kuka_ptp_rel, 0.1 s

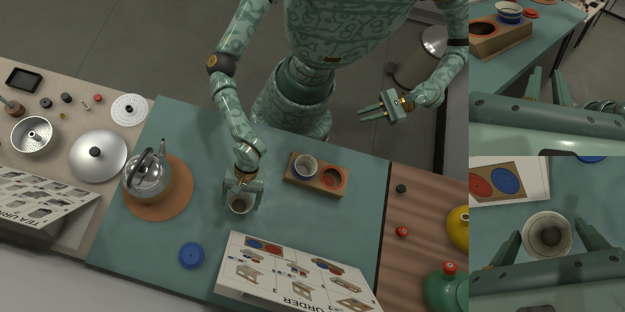R joints 56 33 -41 73 57 -81 -126, 679 -317 72, 54 -6 -84, -12 -99 -1, 89. L joints 5 45 -25 123 -104 52 -72, 365 95 91, 21 -90 -38, -97 -23 -1, 19. Torso joints 298. Base. Camera 862 -373 1019, -34 3 -94, -3 100 5

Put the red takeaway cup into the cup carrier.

R: PTP_REL {A1 0.01, A2 -0.05, A3 -0.02, A4 -0.13, A5 -0.05, A6 0.11, A7 -0.07}
R: GRIP(86.2)
